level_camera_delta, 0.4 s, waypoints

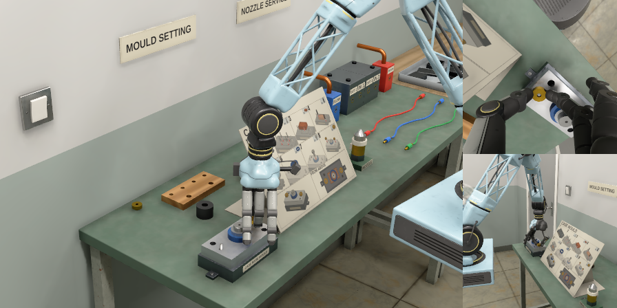R 87 933 1498, 0 100 1, 2 1 -100, 21, tips 0 -25 175, 30 95 176, 0 20 176, -30 102 174. Base. Camera 1023, 1 45 89, 100 -2 0

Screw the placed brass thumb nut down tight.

R500499500500497500488t500499500i500500500m500499500r500501500 B500500500
